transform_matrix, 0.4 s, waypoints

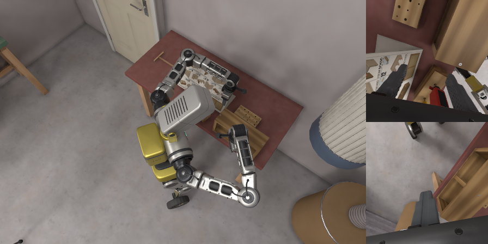R 329 -143 351, 0 0 -100, 22 98 0, 0. L 466 190 246, 0 0 -100, -79 -61 0, 70. Base. Camera -41 -480 1580, 13 41 -90, 94 -33 -2
right matrix: -0.975 0.221 -0.002 0.329 0.221 0.975 -0.004 -0.143 0.001 -0.004 -1.000 0.351; gripper: 0.000
left matrix: 0.613 -0.790 -0.003 0.466 -0.790 -0.613 0.003 0.190 -0.005 0.001 -1.000 0.246; gripper: 0.070
base: 0.000 0.000 0.000

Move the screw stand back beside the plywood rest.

right matrix: -0.975 0.222 -0.002 0.329 0.222 0.975 -0.003 -0.143 0.001 -0.004 -1.000 0.351
left matrix: 0.612 -0.791 0.001 0.466 -0.791 -0.612 0.003 0.190 -0.001 -0.002 -1.000 0.246
base: 0.012 0.000 -0.018
